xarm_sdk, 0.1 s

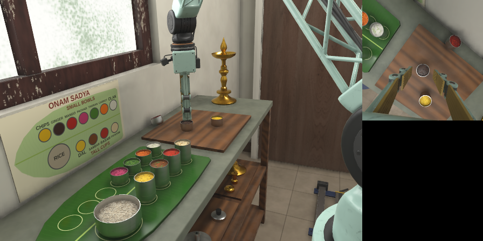R 644 -527 94, 0 0 -100, 50 -87 0, 74. Base. Camera 147 457 456, 44 -83 -34, -89 -45 -5
arm.set_servo_cartesian([644.4, -527.4, 93.7, -180.0, 0.0, 29.8])
arm.set_gripper_position(357)
base.move(0.0, 0.0, 0.0)

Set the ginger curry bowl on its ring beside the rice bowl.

arm.set_servo_cartesian([644.4, -527.4, 77.3, -180.0, 0.0, 29.8])
base.move(0.0, 0.1, 0.0)
